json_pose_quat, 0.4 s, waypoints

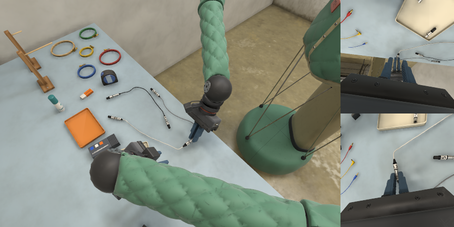R 605 481 848, 26 46 -85, 73 -67 -14, 9. L 693 620 948, -32 -48 -81, 76 -65 8, 25. Camera 604 818 1527, 13 -53 -84, -98 -20 -3
{"right": {"position": [0.605, 0.481, 0.848], "rotation": [0.171, -0.887, -0.372, -0.216], "gripper": 0.009}, "left": {"position": [0.693, 0.620, 0.948], "rotation": [0.161, 0.871, 0.386, -0.258], "gripper": 0.025}}

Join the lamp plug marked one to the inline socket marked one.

{"right": {"position": [0.602, 0.479, 0.822], "rotation": [0.107, -0.882, -0.388, -0.245], "gripper": 0.000}}
